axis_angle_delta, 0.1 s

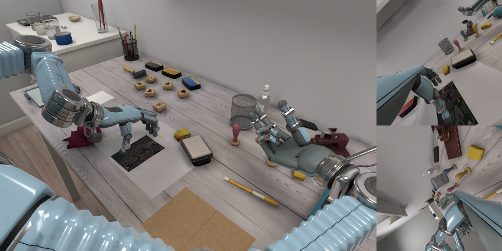R 566 -371 963, 7 72 69, 52 56 -64, 108, tips 16 23 126, 26 155 127, 7 155 127, -9 63 72, -20 61 63. L 465 -41 798, 0 1 -100, -99 15 0, 94, tips 16 -34 126, 25 -144 127, 6 -144 127, -11 -145 122, -28 -147 106. Camera 99 -498 1268, 64 48 -60, 58 -81 -3

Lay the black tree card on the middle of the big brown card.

right position: 0.0 0.0 0.0; thumb: 0.0 0.1 0.0; index: 0.0 -0.1 0.0; middle: 0.0 0.1 0.0; ring: 0.0 0.0 0.0; little: 0.1 0.0 0.0
left position: -0.1 0.0 -0.2; gripper: 10.8; thumb: 0.0 0.8 -0.1; index: 0.0 -1.2 -0.2; middle: 0.0 -1.2 -0.2; ring: 0.0 -1.2 -0.2; little: 0.0 -0.9 -0.4
